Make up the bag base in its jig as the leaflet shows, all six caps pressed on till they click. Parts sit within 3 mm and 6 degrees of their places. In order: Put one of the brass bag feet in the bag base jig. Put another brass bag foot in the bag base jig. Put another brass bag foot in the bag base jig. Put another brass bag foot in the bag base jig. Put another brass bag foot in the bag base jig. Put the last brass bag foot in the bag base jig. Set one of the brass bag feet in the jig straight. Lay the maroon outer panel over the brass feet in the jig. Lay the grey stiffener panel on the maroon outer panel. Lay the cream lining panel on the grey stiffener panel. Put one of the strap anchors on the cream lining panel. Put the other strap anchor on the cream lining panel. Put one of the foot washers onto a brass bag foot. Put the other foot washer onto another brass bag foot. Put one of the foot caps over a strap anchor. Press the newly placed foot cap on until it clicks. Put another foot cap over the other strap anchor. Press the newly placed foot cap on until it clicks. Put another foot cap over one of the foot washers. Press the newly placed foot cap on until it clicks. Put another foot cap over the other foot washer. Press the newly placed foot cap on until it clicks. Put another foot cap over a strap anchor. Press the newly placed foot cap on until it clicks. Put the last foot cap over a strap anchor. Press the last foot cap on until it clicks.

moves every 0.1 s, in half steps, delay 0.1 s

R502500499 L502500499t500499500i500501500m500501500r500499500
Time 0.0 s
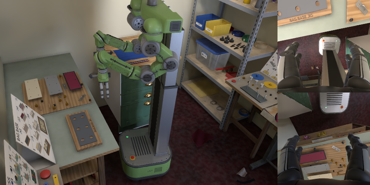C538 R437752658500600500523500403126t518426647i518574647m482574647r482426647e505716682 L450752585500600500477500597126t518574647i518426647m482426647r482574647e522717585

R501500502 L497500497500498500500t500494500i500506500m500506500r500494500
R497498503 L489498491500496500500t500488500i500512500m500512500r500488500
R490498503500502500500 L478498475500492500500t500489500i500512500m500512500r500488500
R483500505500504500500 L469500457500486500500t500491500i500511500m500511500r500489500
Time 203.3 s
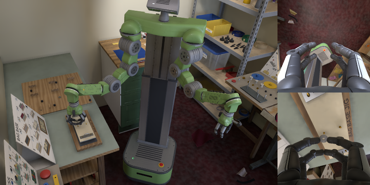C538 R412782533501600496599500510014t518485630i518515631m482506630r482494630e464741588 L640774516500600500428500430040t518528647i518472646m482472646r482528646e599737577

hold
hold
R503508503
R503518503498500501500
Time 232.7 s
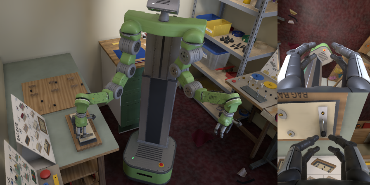C538 R420784512484598492544500410024t518480647i518520647m482520647r482480646e468747579 L640774516500600500428500430040t518528647i518472646m482472646r482528646e599737577

R498522501
hold
hold
R501500504t500503500i500497500m500497500r500503500
Rt500505500i500495500m500495500r500505500
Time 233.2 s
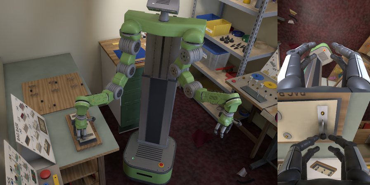C538 R420788512484598493544500410024t518480647i518520647m482520647r482480646e469748579 L640774516500600500428500430040t518528647i518472646m482472646r482528646e599737577

Rt500505500i500495500
Rt500501500i500498500m500499500r500501500
Rt500502499i500497499m500497499r500503499
Ri500497499
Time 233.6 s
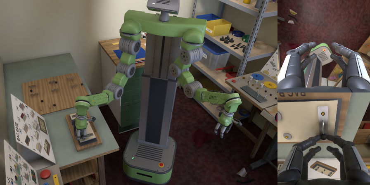C538 R420788512484598492544500410014t518485646i518515647m482515646r482485646e469749579 L640774516500600500428500430040t518528647i518472646m482472646r482528646e599737577

R501498502
R501492502
R501490502
R500492500
R501496502
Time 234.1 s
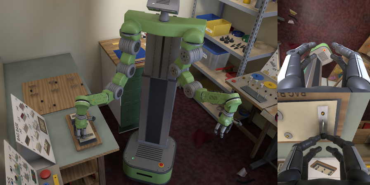C538 R420787512484598492544500410013t518485646i518514646m482513646r482486646e469748579 L640774516500600500428500430040t518528647i518472646m482472646r482528646e599737577

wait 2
Rt500501500
Rt500499500i500501500m500501500r500499500
Rt500496501i500504501m500504501r500496501
Rt500495501i500506501m500506501r500494501
Rm500506501
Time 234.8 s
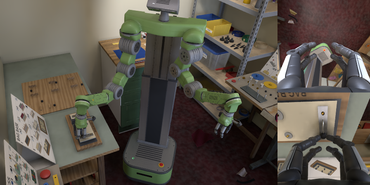C538 R420787512484598492544500410014t518484646i518515646m482514646r482485646e469748579 L640774516500600500428500430040t518528647i518472646m482472646r482528646e599737577

Rt500497500i500503500
hold
Rt500499500r500499500
R501496502
R501488502
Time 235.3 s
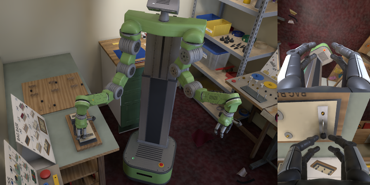C538 R420787512484598492544500410024t518480647i518520647m482520647r482480647e469748579 L640774516500600500428500430040t518528647i518472646m482472646r482528646e599737577

R499480502
R496474509500502500500
R491474519500506500500i500501500
R480480541500514500500
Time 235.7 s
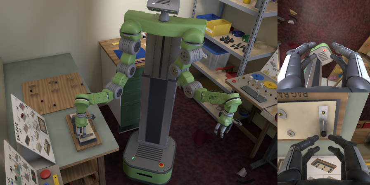C538 R419783512484598492543500410024t518480647i518520647m482520647r482480647e468747579 L640774516500600500428500430040t518528647i518472646m482472646r482528646e599737577

R470484563500522500500
R461490584500528500500
R458494593500532500500
R459496597502536499500
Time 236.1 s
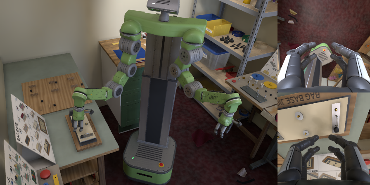C538 R414780524483598494530500405025t518480647i518521647m482520647r482480647e468748584 L640774516500600500428500430040t518528647i518472646m482472646r482528646e599737577

R463496596502536499500
R465498595502536499500
R466500595502536499500
R470500594502536499500
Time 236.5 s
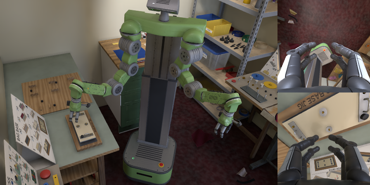C538 R406779545482598499505499400025t518480647i518521647m482520647r482480647e467750593 L640773517500600500428500430040t518528647i518472646m482472646r482528646e599737577

R474500591502536499500
R477500589500536500500
R479500587500536500500
R481500586502536499500
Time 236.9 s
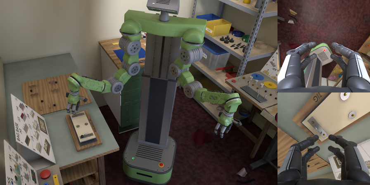C538 R400779564483599503478499402025t518480647i518521647m482520647r482480647e468751601 L640773517500600500428500430040t518528647i518472646m482472646r482528646e599737577

R483500586502536499500
R484500583502536501500
R486498583502536501500
R488498582502534499500
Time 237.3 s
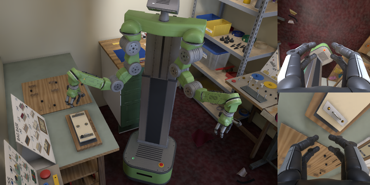C538 R396779582485599508453500412025t518480647i518521647m482520647r482480647e469752606 L640773517500600500428500430040t518528647i518472646m482472646r482528646e599737577

R488500582500534500500
R490500582500536500500
R491498579502536499500
R493500579502536499500
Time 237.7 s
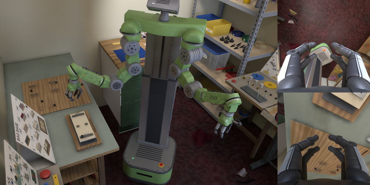C538 R394779599487599511432499426025t518480647i518521647m482520647r482480647e468752610 L640773516500600500428500430040t518528647i518472646m482472646r482528646e599737577

R496500580501536502500
R496498580501536502500
R497498578502534499500
R497498578502534499500
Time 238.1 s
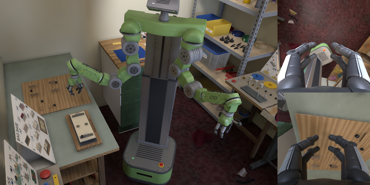C538 R393779616490599514415499447025t518480647i518521647m482520647r482480647e467752614 L640773517500600500428500430040t518528647i518472646m482472646r482528646e599737577

R498498580500536500500
R499500579500536500500
R499500579502536499500
R500500581502536499500
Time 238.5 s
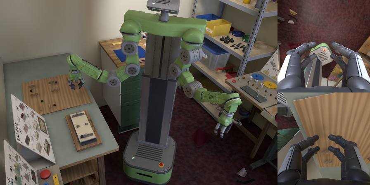C538 R392779632495599516405500470025t518480647i518521647m482520647r482480647e465750619 L640773517500600500428500430040t518528647i518472646m482472646r482528646e599737577

R500500581501534502500
R502504582501534502500
R505508584502536499500
R505514584502536499500
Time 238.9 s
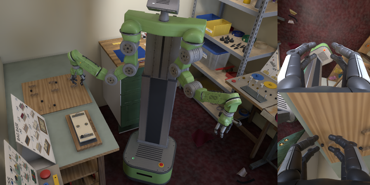C538 R392780650499599517400500496025t518480647i518521647m482520647r482480647e461750624 L640773517500600500428500430040t518528647i518472646m482472646r482528646e599737577

R504518582500534500500
R504524574501530502500
R505526563502524501500
R503526541502514501500
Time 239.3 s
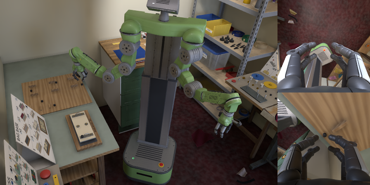C538 R393784667504599516402500521025t518480647i518521647m482520647r482480647e457751631 L640773517500600500428500430040t518528647i518472646m482472646r482528646e599737577

R501520518500508500500
R501510504
R502502501
hold
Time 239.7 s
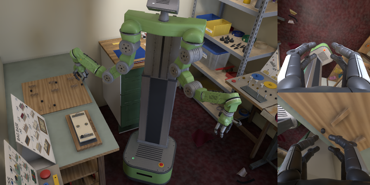C538 R394789672505599516404501528025t518480647i518521647m482520647r482480647e457753633 L639773517500600500428500430040t518528647i518472646m482472646r482528646e599737577

Re513474494
Re513472494
hold
R502504499
R502514499502500501500
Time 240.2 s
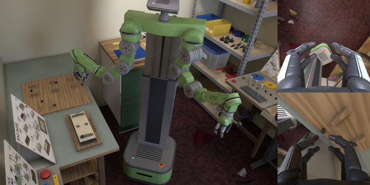C538 R394789672505599516404500528025t518480647i518521647m482520647r482480647e457753633 L640773517500600500428500430040t518528647i518472646m482472646r482528646e599737577

R502524501
R502528501
R502530501
R502528501
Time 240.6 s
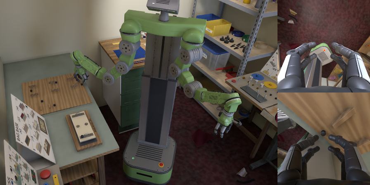C538 R394794672505598517404500528025t518480647i518521647m482520647r482480647e458755632 L640773517500600500428500430040t518528647i518472646m482472646r482528646e599737577

R502520501
R500512500
R500504500
hold
